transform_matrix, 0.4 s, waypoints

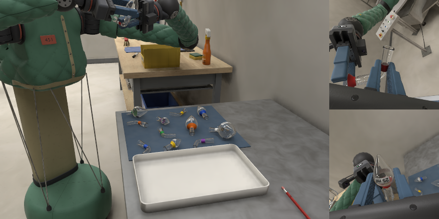R 727 -40 444, 28 94 -19, 78 -34 -53, 35. L 672 -30 395, -11 -97 -20, -28 23 -93, 13. Camera 1406 -650 488, -61 69 -39, 75 66 0
right matrix: 0.565 0.777 0.278 0.727 0.000 -0.337 0.942 -0.040 0.825 -0.532 -0.190 0.444; gripper: 0.035
left matrix: -0.952 -0.283 -0.113 0.672 0.048 0.226 -0.973 -0.030 0.301 -0.932 -0.202 0.395; gripper: 0.013

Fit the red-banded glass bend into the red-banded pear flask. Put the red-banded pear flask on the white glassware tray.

right matrix: 0.568 0.777 0.271 0.724 0.014 -0.338 0.941 -0.039 0.823 -0.531 -0.202 0.440; gripper: 0.000
left matrix: -0.955 -0.277 -0.105 0.670 0.044 0.216 -0.975 -0.029 0.293 -0.936 -0.195 0.390; gripper: 0.000
